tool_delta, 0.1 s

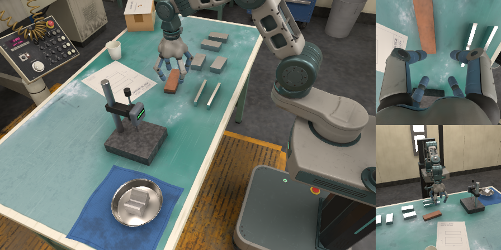R -70 638 859, 0 100 -1, 50 0 -87, 80, tips 0 -49 158, 50 0 158, 0 50 157, -49 0 157. Camera 1511, -2 74 67, 100 3 0

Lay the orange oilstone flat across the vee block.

R517451510501500494501t500500500i500500500m500501500r499500499
